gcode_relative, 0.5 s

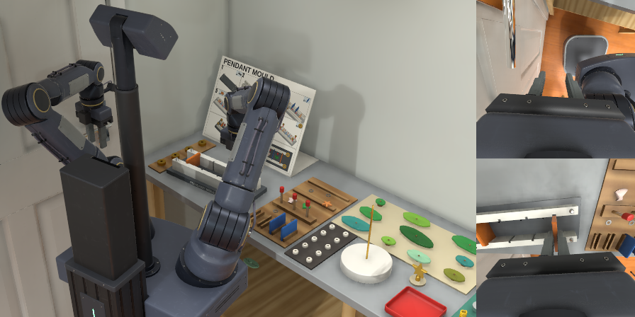R 455 14 96, 0 0 -100, -9 -100 0, 7. L 184 341 214, 0 0 -100, -9 -100 0, 41. Camera -1077 -991 1236, 71 47 -52, 55 -84 0

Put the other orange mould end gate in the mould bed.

T1 G91 G1 X0.2 Y0.1 Z-5.4 A0.0 B0.1 C0.5 S0.0
